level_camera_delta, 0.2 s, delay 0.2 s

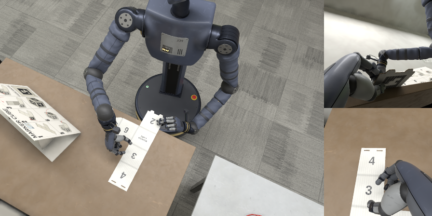R -127 1111 281, 65 76 -10, -57 40 -72, 24, tips 15 17 124, 15 69 125, 6 43 73, -10 40 65, -21 39 59. L 31 1193 438, -99 0 -12, 0 100 0, 3, tips 16 -36 124, 24 -54 126, 7 -54 125, -10 -40 66, -22 -39 60. Base. Camera 1196, 3 91 40, 100 -4 0

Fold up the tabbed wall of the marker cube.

R472486482506517470499t500504500i500504501m500500500r499500501l500500501 L500500500500500500497t502478491i497513495m499511495r500500497l501500498 B500500500
